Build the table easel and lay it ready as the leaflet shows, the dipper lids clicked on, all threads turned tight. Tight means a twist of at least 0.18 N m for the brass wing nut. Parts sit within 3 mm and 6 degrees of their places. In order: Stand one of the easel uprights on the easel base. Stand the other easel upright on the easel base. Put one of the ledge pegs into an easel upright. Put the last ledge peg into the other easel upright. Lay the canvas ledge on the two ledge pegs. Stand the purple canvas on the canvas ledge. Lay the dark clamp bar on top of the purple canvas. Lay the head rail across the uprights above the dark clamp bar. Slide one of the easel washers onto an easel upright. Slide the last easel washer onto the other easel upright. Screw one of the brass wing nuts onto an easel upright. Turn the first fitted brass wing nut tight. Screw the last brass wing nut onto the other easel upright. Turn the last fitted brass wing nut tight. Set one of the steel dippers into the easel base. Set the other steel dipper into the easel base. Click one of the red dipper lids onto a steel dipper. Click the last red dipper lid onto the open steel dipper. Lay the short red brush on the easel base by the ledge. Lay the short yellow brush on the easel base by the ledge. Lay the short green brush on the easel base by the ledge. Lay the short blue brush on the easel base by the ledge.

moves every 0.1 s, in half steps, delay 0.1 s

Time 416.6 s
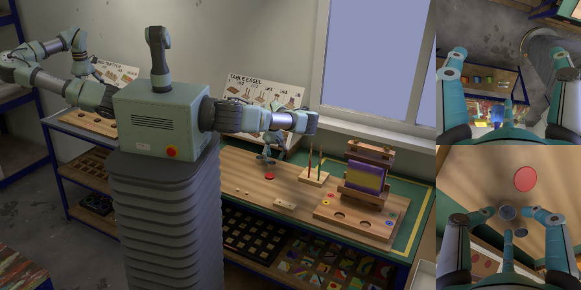C530 R555762674500600500403500523052t500466647i529517646m471517647e575683609 L359671663500600500598500517142t500582647i571459647m429459647e315621608

R502500499
hold
hold
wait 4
R504496498
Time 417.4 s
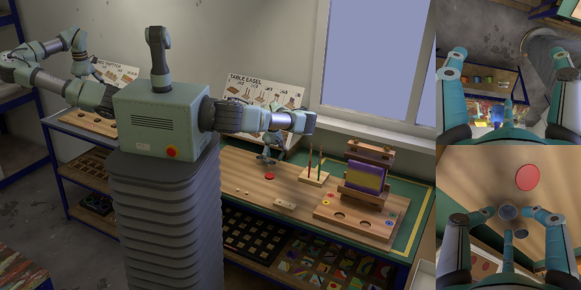C530 R555763674500600500403500522052t500466647i529517646m471517647e575683609 L359671663500600500598500517142t500582647i571459647m429459647e315621608

hold
hold
R501498497
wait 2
R501504497
R501512497
R501522497
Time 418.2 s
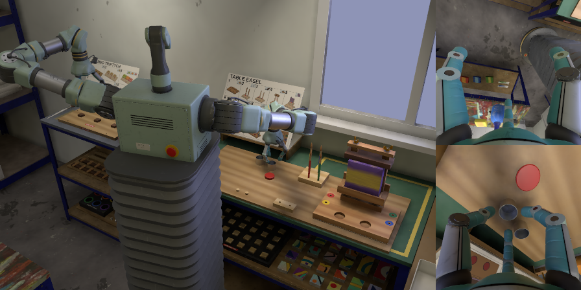C530 R556763674500600500403500522052t500466647i529517646m471517647e574684609 L359671663500600500598500517142t500582647i571459647m429459647e315621608

R501530497
R501532497
R501528497
R501520497
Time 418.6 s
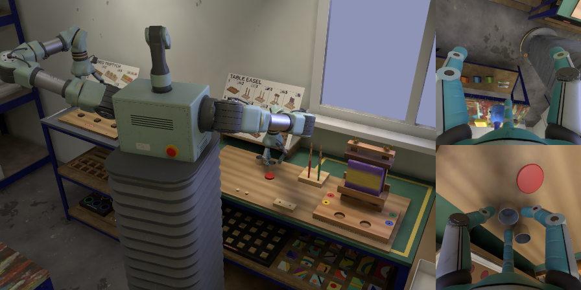C530 R556768674500600500403500522052t500466647i529517646m471517647e573687610 L359671663500600500598500517142t500582647i571459647m429459647e315621608

R501512497
hold
hold
hold
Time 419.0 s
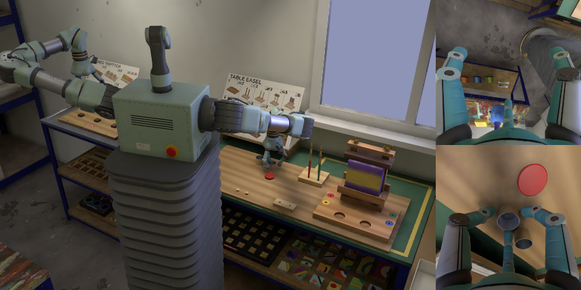C530 R556770674500600500403500522052t500466647i529517646m471517647e572688610 L359671663500600500598500517142t500582647i571459647m429459647e315621608

Rt500505500i497498500m504498500
Rt500506500i496498500m505497500
Rt500506500i496498500m505497500
Rt500506500i496498500m505497500
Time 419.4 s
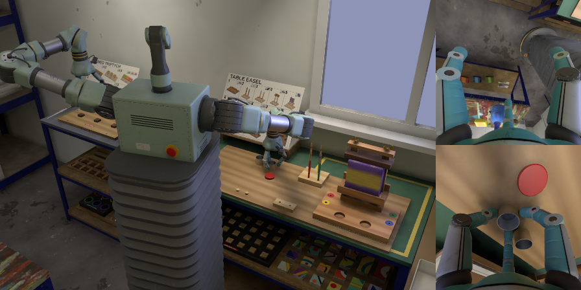C530 R556770674500600500403500522042t500471647i526515646m475514647e572688610 L359671663500600500598500517142t500582647i571459647m429459647e315621608

Rt500506500i496498500m505497500
Rt500506500i496498500m505497500
Rt500503499i497498499m504498498
Rt500508496i491495496m510494495
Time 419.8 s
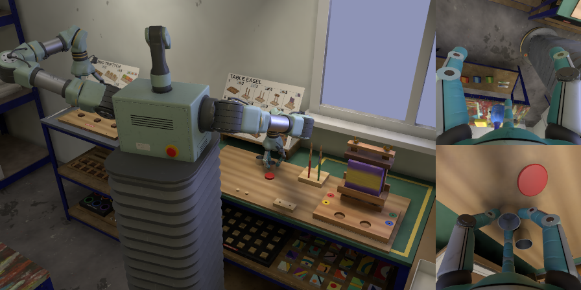C530 R556770674500600500403500522036t500475648i524514647m478513647e572688610 L359671663500600500598500517142t500582647i571459647m429459647e315621608

Rt500512494i485491493m516491492
Rt500513494i483490492m517490491
Rm517490492
R501496497
